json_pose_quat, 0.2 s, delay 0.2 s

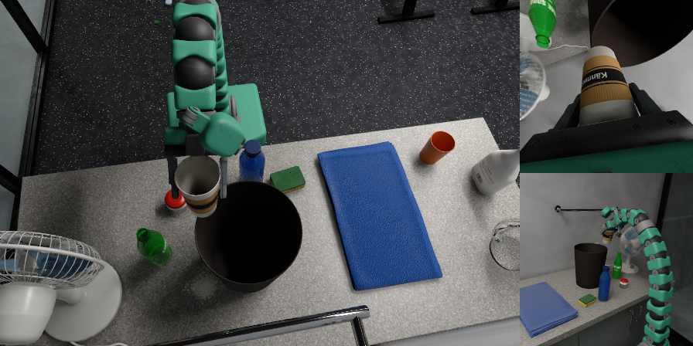R 569 -63 384, 77 -11 -63, 14 99 0, 79. Camera 849 -24 1039, -41 11 -90, 17 98 4
{"arm": {"position": [0.569, -0.063, 0.384], "rotation": [0.429, 0.061, 0.901, -0.031], "gripper": 0.079}}

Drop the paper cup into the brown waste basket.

{"arm": {"position": [0.623, 0.002, 0.339], "rotation": [0.431, 0.003, 0.902, 0.000], "gripper": 0.077}}
